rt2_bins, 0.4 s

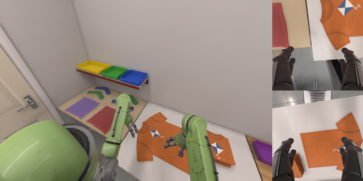R 459 -8 1019, 0 0 -100, 0 100 0, 126, tips 18 -74 147, 18 74 147, -18 74 147, -18 -74 147. L 411 336 1019, 0 0 -100, 0 -100 0, 126, tips 18 74 147, 18 -74 147, -18 -74 147, -18 74 147. Base. Head 34 35. Camera 107 49 1635, 67 45 -58, 56 -83 0

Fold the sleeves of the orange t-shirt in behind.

0 128 129 128 128 128 128 0 128 128 128 128 128 128 128 128 128 128 128 128 128 129 128 128 128 128 0 128 128 128 128 128 128 128 128 128 128 128 128 195 151 139 128 128
